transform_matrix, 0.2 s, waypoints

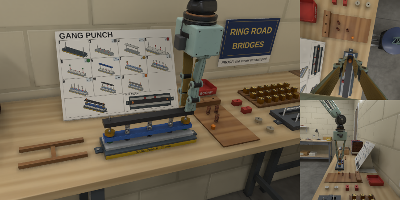R 795 252 128, 0 0 -100, -100 -1 0, 25. Camera 142 645 533, 81 -33 -48, -35 -94 6
matrix: 0.005 -1.000 0.002 0.795 -1.000 -0.005 0.000 0.252 0.000 -0.002 -1.000 0.128; gripper: 0.025

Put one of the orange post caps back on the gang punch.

matrix: 0.005 -1.000 0.000 0.795 -1.000 -0.005 0.000 0.252 0.000 0.000 -1.000 0.128; gripper: 0.032
